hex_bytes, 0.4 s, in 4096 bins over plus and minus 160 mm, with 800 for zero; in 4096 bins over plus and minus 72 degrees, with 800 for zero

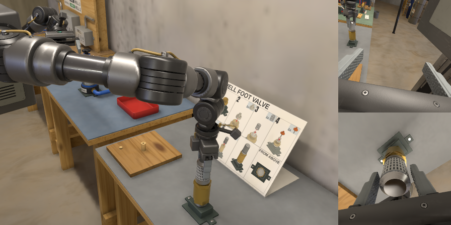R 118 640 810, 0 100 0, 14 0 -99, 56. L -402 411 1230, 35 22 -91, -93 -4 -36, 110. Camera 1601, 1 48 88, 100 -2 0

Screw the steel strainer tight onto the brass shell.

7F57FE8087FD7FE28F7CA800800800800800800000
